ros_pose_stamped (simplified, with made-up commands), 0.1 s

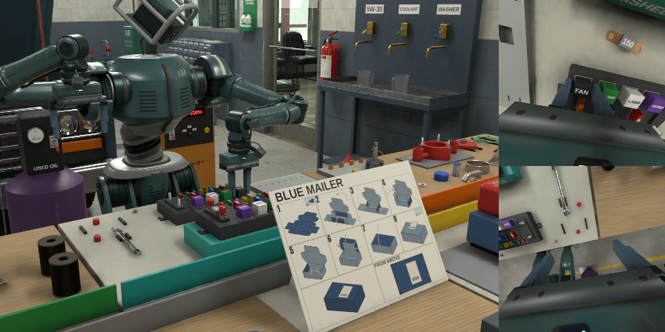R 336 -338 1125, 1 0 -100, -2 -100 0, 110. L 422 87 902, 1 0 -100, -1 -100 0, 38. Base. Camera 1672 -718 1431, -79 53 -29, 56 83 0
right_pose: {position: {x: 0.3361, y: -0.3384, z: 1.1250}, orientation: {x: 1.000, y: -0.009, z: 0.003, w: 0.001}}
right_gripper: {position: 0.1100}
left_pose: {position: {x: 0.4216, y: 0.0870, z: 0.9020}, orientation: {x: -1.000, y: 0.006, z: -0.005, w: 0.001}}
left_gripper: {position: 0.0377}
base: {forward: 0.0000, left: 0.0000, turn_left: 0.000}

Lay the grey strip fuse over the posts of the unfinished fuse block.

right_pose: {position: {x: 0.3360, y: -0.3382, z: 1.1247}, orientation: {x: 1.000, y: -0.009, z: 0.003, w: 0.001}}
left_pose: {position: {x: 0.4216, y: 0.0870, z: 0.9260}, orientation: {x: -1.000, y: 0.010, z: -0.005, w: 0.001}}
left_gripper: {position: 0.0327}
base: {forward: 0.0000, left: -0.0001, turn_left: 0.000}
